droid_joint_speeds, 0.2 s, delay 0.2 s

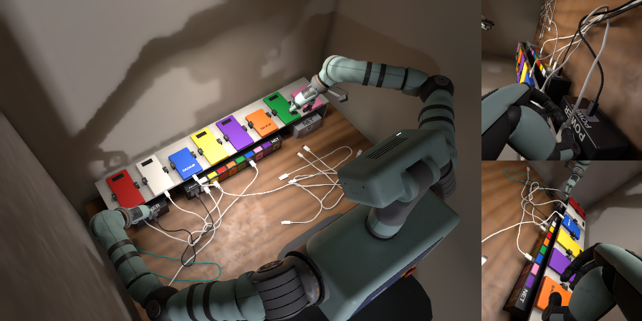R joints 67 72 -63 97 127 -63 -28, 498 -223 1043, 9 -3 -100, 26 97 0, 10, tips 15 24 90, 14 55 91, 5 37 63. L joints 31 51 -15 64 120 -87 -84, 527 384 897, 41 -3 -91, 3 100 -2, 3, tips 16 -28 90, 16 -49 92, 5 -37 53. Torso joints 317. Base. Camera -86 446 2074, 44 -32 -84, -56 -83 2

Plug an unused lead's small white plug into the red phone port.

[0.00, -0.01, 0.00, -0.01, 0.00, 0.00, 0.00, 0.88, 0.000, 0.000, 0.000, 0.000, 0.000, 0.000, 0.000, 0.000, 0.000, 0.04, -0.01, 0.00, -0.06, 0.00, -0.02, -0.02, 0.99, 0.000, 0.000, 0.000, 0.000, 0.000, 0.000, 0.000, 0.000, 0.000, 0.000, 0.000, 0.000, 0.00]
